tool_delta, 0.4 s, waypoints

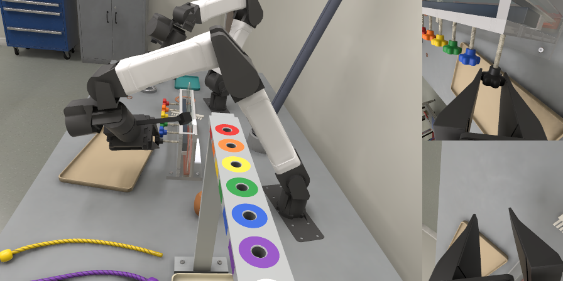R -184 384 1111, -43 90 -9, 72 40 56, 42. L -91 416 732, 13 69 71, 7 71 -70, 28. Camera 510, 5 48 88, 99 -11 0

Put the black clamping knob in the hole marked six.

R500500500500500500499 L500500500516500503490
